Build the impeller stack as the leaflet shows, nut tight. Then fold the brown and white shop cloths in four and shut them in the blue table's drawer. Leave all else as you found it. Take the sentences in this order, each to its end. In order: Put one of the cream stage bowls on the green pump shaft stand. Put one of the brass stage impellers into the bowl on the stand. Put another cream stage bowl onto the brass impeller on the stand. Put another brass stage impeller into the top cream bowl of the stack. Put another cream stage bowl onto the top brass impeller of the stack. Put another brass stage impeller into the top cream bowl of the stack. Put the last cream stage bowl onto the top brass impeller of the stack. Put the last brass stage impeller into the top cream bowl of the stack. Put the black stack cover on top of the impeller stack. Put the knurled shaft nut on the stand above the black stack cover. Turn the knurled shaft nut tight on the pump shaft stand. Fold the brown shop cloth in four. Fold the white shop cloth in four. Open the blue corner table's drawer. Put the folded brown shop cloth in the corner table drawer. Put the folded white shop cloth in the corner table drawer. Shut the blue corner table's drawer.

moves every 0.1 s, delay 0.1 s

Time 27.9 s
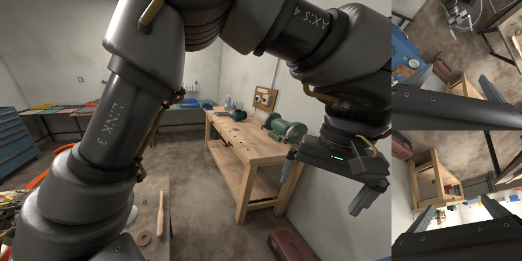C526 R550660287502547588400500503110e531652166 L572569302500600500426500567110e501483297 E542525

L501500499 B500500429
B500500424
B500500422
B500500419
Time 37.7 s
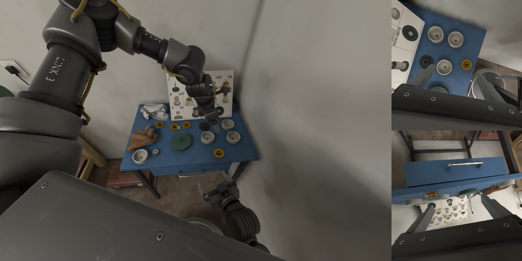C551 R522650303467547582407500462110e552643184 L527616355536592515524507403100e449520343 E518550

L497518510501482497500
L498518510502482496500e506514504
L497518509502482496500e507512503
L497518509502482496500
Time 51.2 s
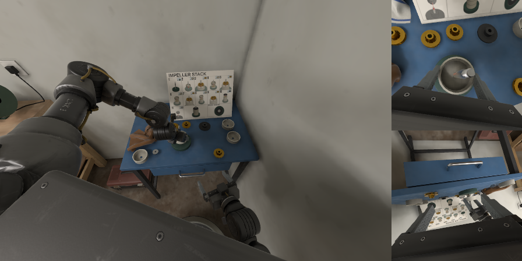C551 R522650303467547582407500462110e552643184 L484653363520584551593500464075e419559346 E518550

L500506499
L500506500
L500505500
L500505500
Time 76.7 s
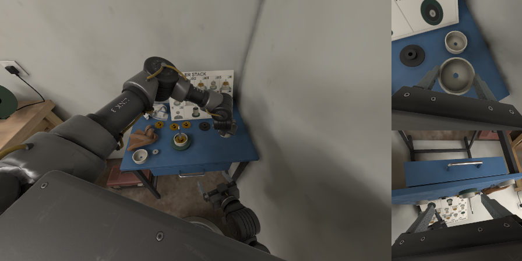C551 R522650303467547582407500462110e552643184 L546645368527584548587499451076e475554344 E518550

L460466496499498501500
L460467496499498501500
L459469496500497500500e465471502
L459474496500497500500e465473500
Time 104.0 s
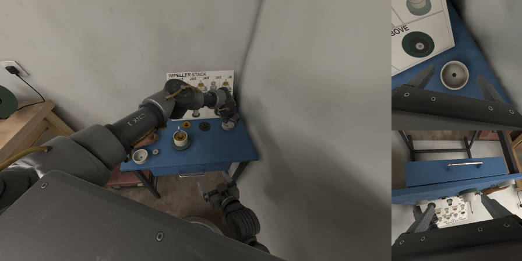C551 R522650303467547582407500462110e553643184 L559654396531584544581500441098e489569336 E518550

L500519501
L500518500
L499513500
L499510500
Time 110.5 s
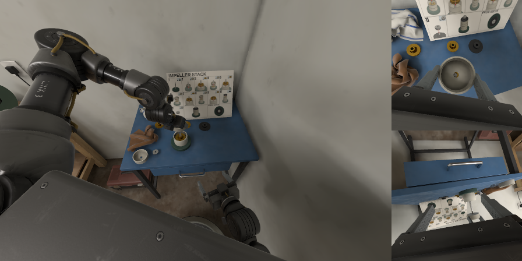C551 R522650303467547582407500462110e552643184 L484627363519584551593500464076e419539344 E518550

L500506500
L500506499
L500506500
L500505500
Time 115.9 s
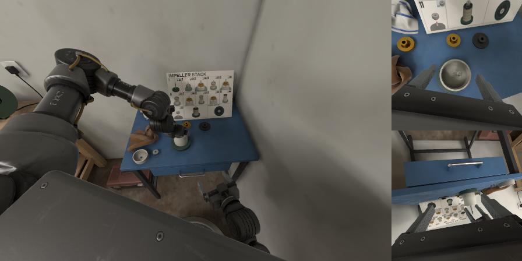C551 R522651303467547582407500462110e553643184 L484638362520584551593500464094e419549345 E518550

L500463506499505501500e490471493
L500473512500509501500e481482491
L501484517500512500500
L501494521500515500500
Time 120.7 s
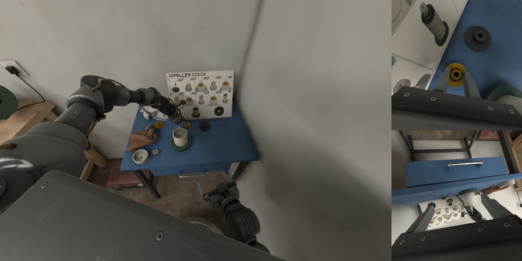C551 R522651303467547582407500462110e553643184 L490663397552584514526500403030e422569345 E518550

hold
L500500500500500500494
hold
L501500499500500500494
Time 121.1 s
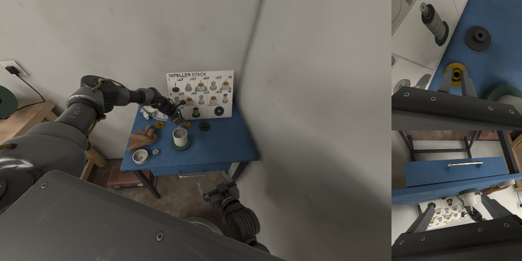C551 R522651303467547582407500462110e553643184 L490663397552584514526500403021e422569345 E518550

hold
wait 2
L500497500
L500494500
L500487500500499500500
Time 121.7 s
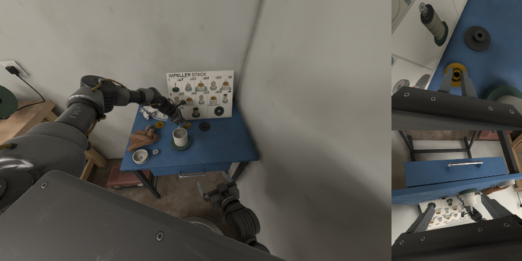C551 R522651303467547582407500462110e553643184 L491663397552584514526500403020e421569345 E518550

L500480500500497500500
L499469500500493500500
L499461499500490500500
L499454498500487500500
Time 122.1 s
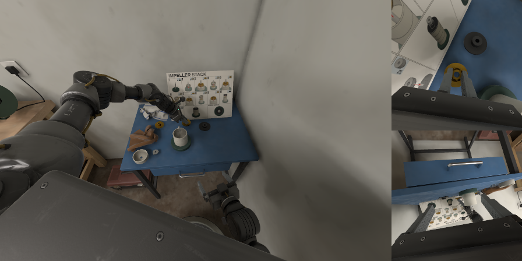C551 R522651303467547582407500462110e553643183 L490655397552584516531500405020e418564345 E518550

Re499500500 L499450498500484500500e484469496
Re499500500 L499449497500483500500e486468496
L499451495500483500500
L497459490500483500500
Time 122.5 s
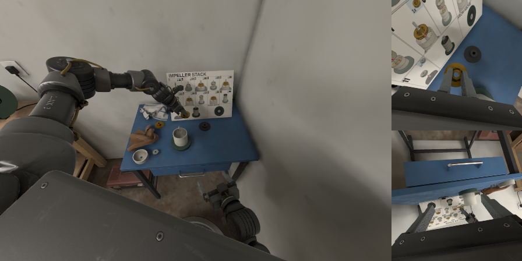C551 R522651303467547582407500462110e553643184 L490636396547584527550500413020e411553343 E518550

L496468484500483500500
L495480476499483500500
L495488469499482500500
L495495464500482500500
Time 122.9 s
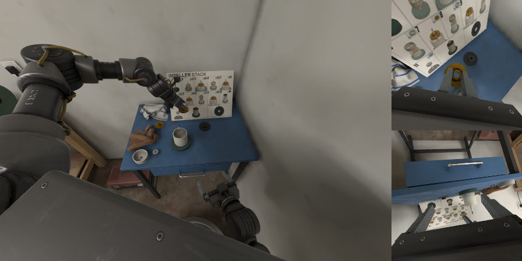C551 R522651303467547582407500462110e552643184 L488623390540584537569500428020e407545341 E518550

L495499461500483501500e505490501
L494501460499483501500e513489504
L494501461499483501500e519488506
L494502466500485501500e522489507
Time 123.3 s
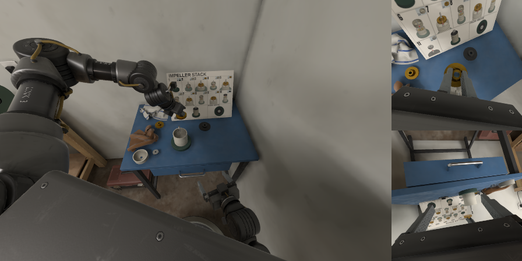C551 R522651303467547582407500462110e553643184 L486621373528584546586500449020e410541342 E518550

L495503472500487500500e524490507
L497504480500491500500
L498504488499495501500
L499503495
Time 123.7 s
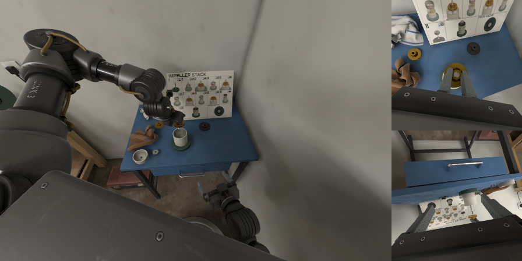C551 R522651303467547582407500462110e552643184 L484622364521584550593500462020e416538343 E518550

L500503498500499500500
L500502499
hold
hold
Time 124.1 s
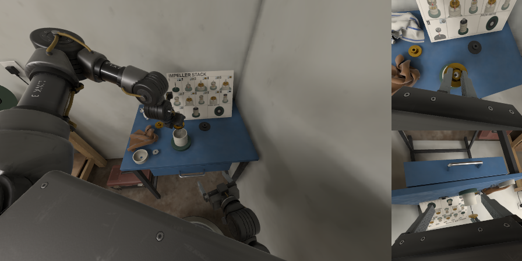C551 R522651303467547582407500462110e552643183 L484623362519584551593500464020e418538344 E518550

L500500500
L500501500
L500502500
L500504499
L500505499
L500506499
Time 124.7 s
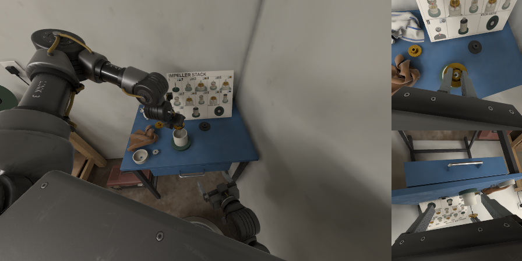C551 R522651303467547582407500462110e552643183 L484624362519584551593500464020e418539344 E518550

L500506500
L500506500
L500506500
L500506499
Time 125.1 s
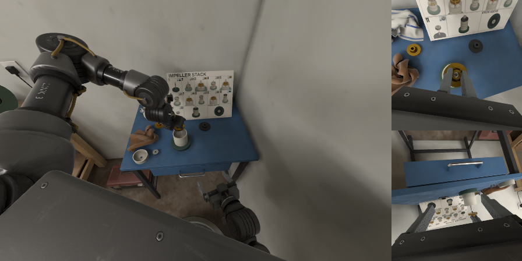C551 R522651303467547582407500462110e552643183 L484627362519584551593500464020e418541344 E518550

L500506499
L500506500
L500505500
L500505500
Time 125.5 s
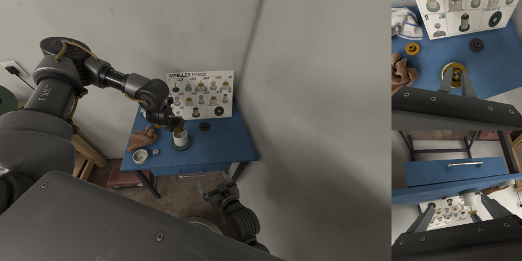C551 R522651303467547582407500462110e552643184 L484629362519584551593500464020e418543345 E518550

L500506500
L500506500
L500506500
L500505500
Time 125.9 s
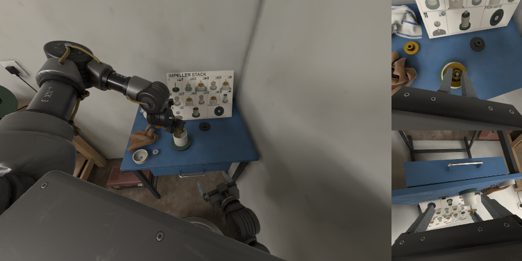C551 R522651303467547582407500462110e552643184 L483632362519584551593500464020e418545345 E518550

L500506499
L500506499
L500506499
L500505500
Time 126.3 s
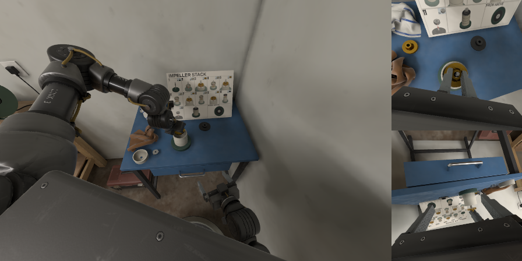C551 R522651303467547582407500462110e552643184 L484635362519584551593500464020e418548345 E518550

L500505500
L500506500
L500506500
L500506500
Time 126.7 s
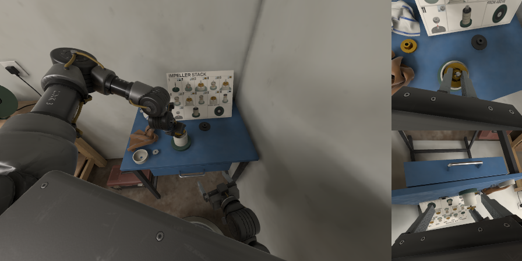C551 R522651303467547582407500462110e552643184 L484637362519584551593500464020e418550345 E518550

L500505500
L500506499
L500506499
L500506499
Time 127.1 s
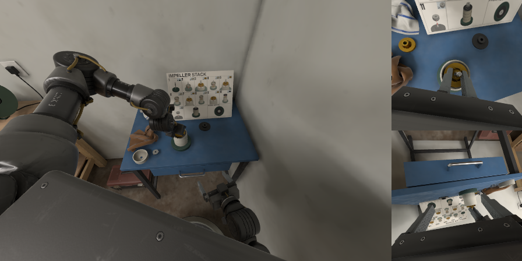C551 R522651303467547582407500462110e552643183 L483639362519584551593500464020e418552345 E518550

L500506500
L500506500
L500505500
L500505500
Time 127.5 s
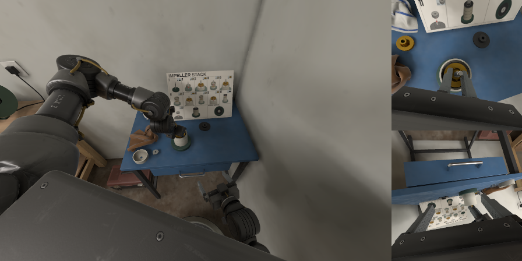C551 R522651303467547582407500462110e552643183 L484642362519584551593500464020e417554345 E518550

L500506500
L500506499
L500505499e501501501
L500504500
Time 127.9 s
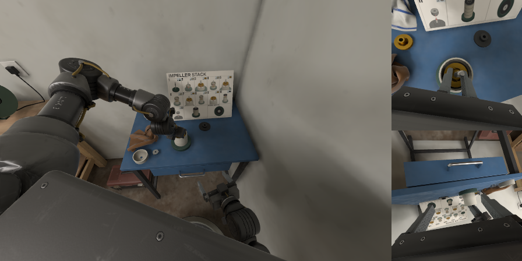C551 R522651303467547582407500462110e552643183 L483644362519584551593500464020e417556345 E518550

L500504500
L500500500
hold
hold
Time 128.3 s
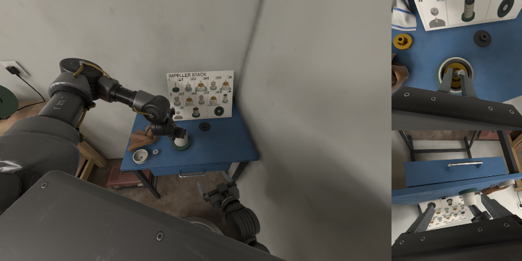C551 R522651303467547582407500462110e552643184 L484645363520584551593500464020e417556346 E518550

hold
hold
hold
L500500500500500500512
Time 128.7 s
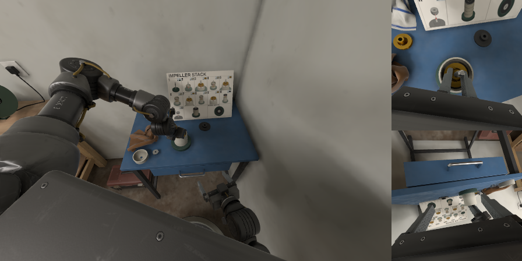C551 R522651303467547582407500462110e552643184 L484645362520584551593500464020e418556345 E518550

hold
hold
hold
hold
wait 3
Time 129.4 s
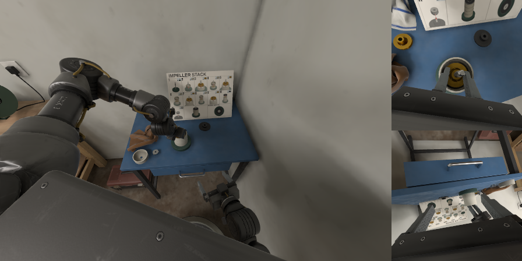C551 R522651303467547582407500462110e552643184 L483645362519584551593500464032e418556345 E518550

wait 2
L500497499
L499492497
L498486493
L495481487
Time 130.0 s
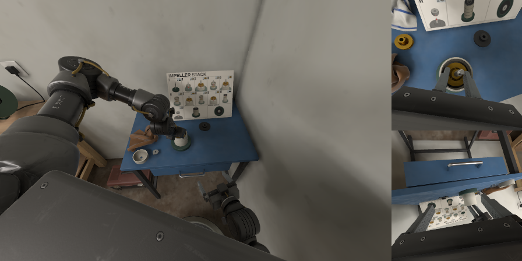C551 R522651303467547582407500462110e552643183 L483643362520584551593500464032e418555345 E518550

L492478477
L490477471
L490482474
L493488481
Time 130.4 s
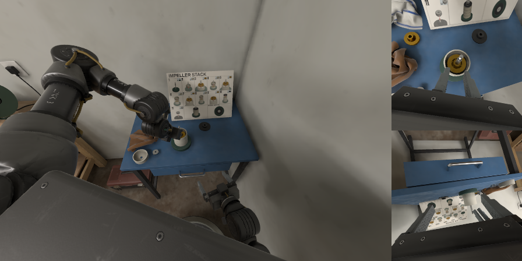C551 R522651303467547582407500462110e553643184 L480634353520584551593500464032e419548345 E518550

L496495490
hold
hold
hold
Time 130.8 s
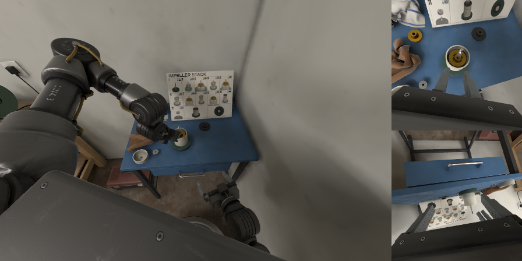C551 R522651303467547582407500462110e552643183 L478632349520584551593500464032e422544346 E518550

L500500499
hold
hold
L495501500499499500540
L488503499498498501540
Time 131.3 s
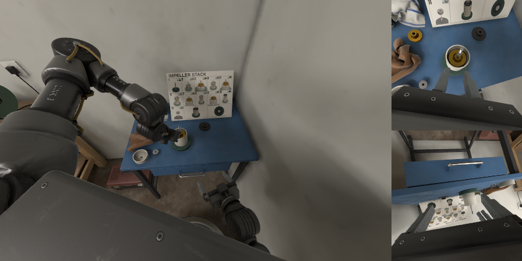C551 R522651303467547582407500462110e552643184 L478632349520584551593500464032e422544346 E518550

L477506497497497501540
L467508496497497501540
L457511495496495501540e448511481
L451514494496494501500e443512476
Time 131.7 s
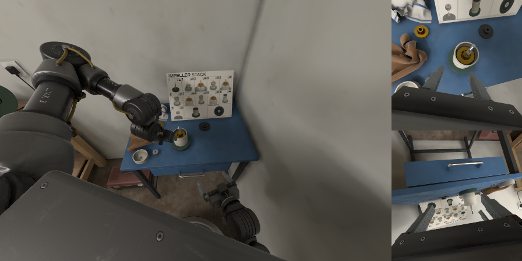C551 R522651303467547582407500462110e552643184 L470634348517586548595500467068e412546343 E518550

L450518491495494501500
L451520489496494501500
L453522487497493501500
L454523486497493501500
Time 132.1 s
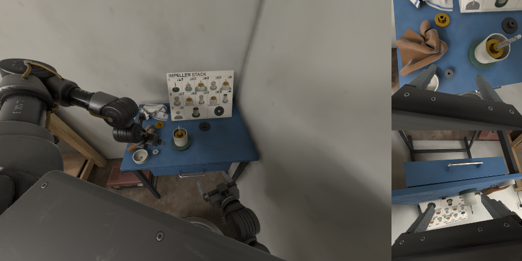C551 R522651303467547582407500462110e553643184 L451641345512589544597500475094e389552332 E518550

L458522487497494501500
L465518489498495501500
L475513492499496500500
L485508495
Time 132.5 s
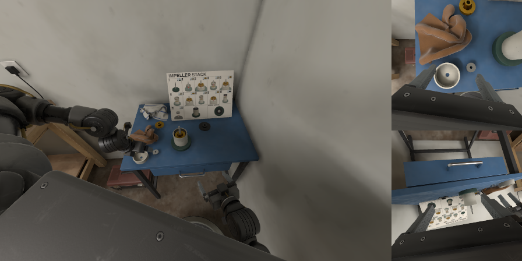C551 R522651303467547582407500462110e553643184 L433650340506591542599500484094e371560314 E518550

L493504497500499500500
L498501499
hold
hold
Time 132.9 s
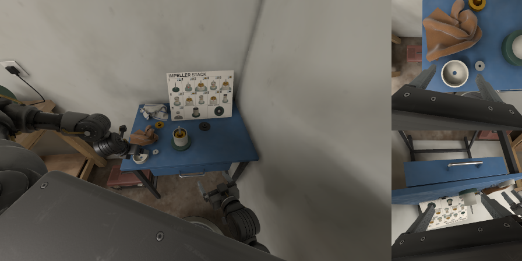C551 R522651303467547582407500462110e552643184 L430652338506591542599500486094e368560311 E518550

L500503500
L500506500
L500512499
L500516499
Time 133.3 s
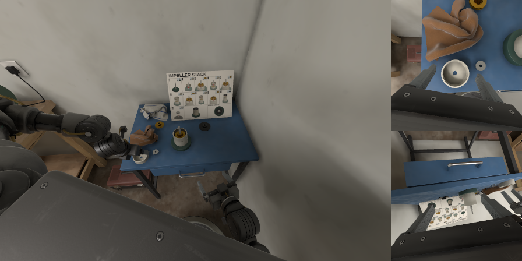C551 R522651303467547582407500462110e552643184 L430654339506591542599500486094e368561311 E518550

L499520498
L499519499
L500516499
L500512500e503502503
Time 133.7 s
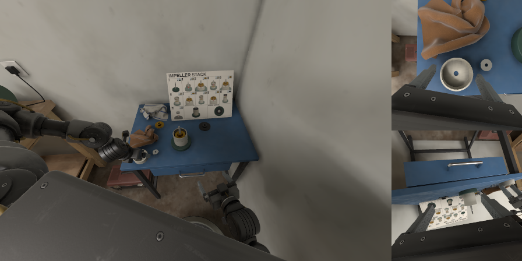C551 R522651303467547582407500462110e552643184 L430661338505591542599500486094e369564311 E518550

L501508500e502501503
L501505500
hold
hold
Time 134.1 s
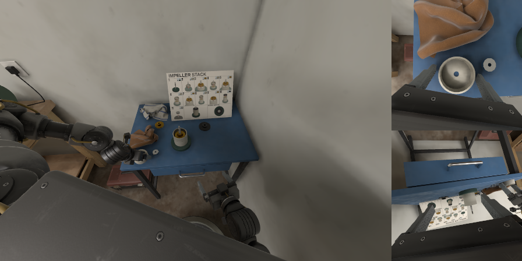C551 R522651303467547582407500462110e552643184 L430664338506591542599500486094e369565312 E518550

hold
L500500500500500500494
hold
hold
L500500500500500500494
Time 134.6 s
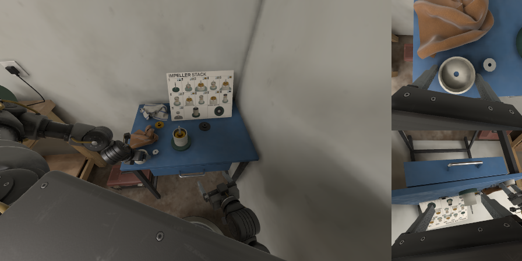C551 R522651303467547582407500462110e552643184 L430664338506591542599500486088e369566312 E518550

hold
L500499500500500500494
hold
L500500500500500500494
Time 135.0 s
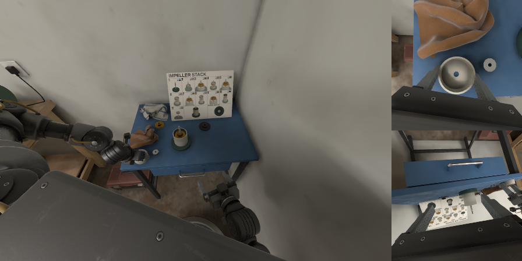C551 R522651303467547582407500462110e552643184 L430664338506591542599500486076e369566311 E518550

hold
L500500500500500500494
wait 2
L500498500
L501495500
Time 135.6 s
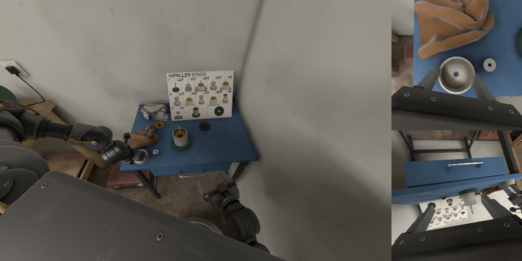C551 R522651303467547582407500462110e552643184 L430664338506591542599500486075e369566311 E518550

L501489500
L503483501
L508477503
L514472506500501500500
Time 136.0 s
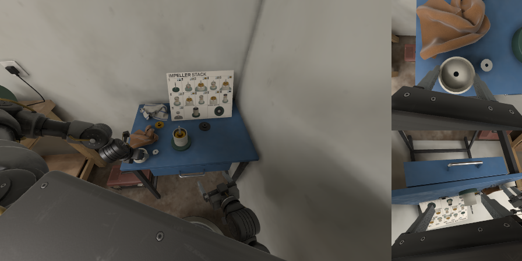C551 R522651303467547582407500462110e553643184 L430660338506591542599500486075e369564311 E518550

L522467511500503500500
L527463514499503501500
L531461515500503501500
L534460516500503501500e541467538
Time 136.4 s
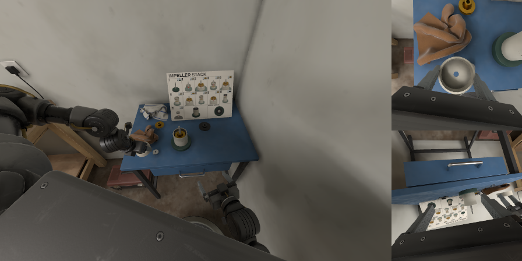C551 R522651303467547582407500462110e553643184 L438648342508591541599499483075e376558320 E518550

L535462516500504501500e540464531
L536463516500504501500
L536469516500504500500
L537475517500504500500
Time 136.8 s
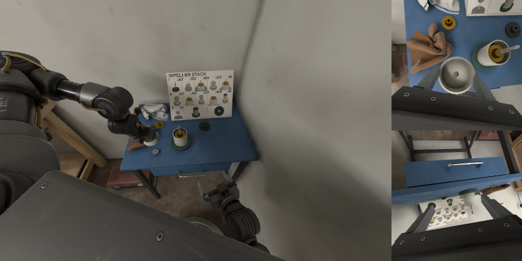C551 R522650303467547582407500462110e552643184 L451632348509591541598500478075e391544332 E518550

L537484517500505500500
L539489518500505500500
L539493517500505499500
L538495517500505499500
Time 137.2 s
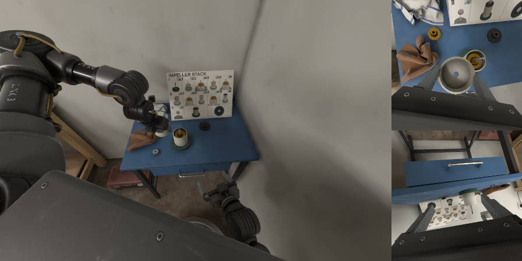C551 R522650303467547582407500462110e552643184 L466624355511591540596501472075e404537339 E518550

L534497515500505500500
L529498513501504500500
L521501509500503500500e518498506
L513502505
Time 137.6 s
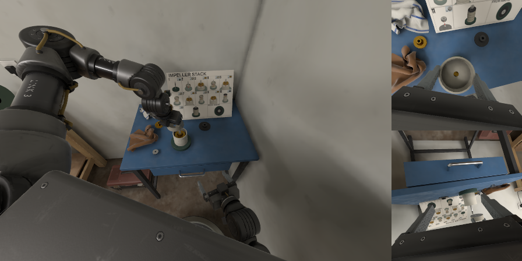C551 R522650303467547582407500462110e552643184 L480623361514591539594500466075e416537343 E518550

L505503503
hold
L500501500
hold
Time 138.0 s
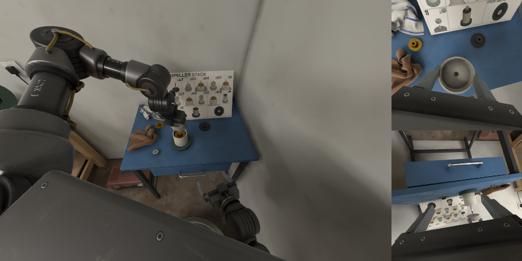C551 R522651303467547582407500462110e552643184 L484625362515591539594500465075e419537344 E518550

hold
L500500500
L500502500
L500503500
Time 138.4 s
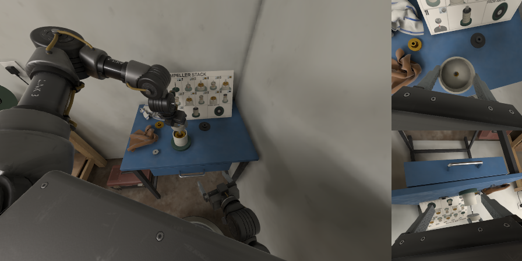C551 R522651303467547582407500462110e552643184 L484625362515591539594500465075e419537344 E518550

L500505499
L500505499
L500506499
L500506500
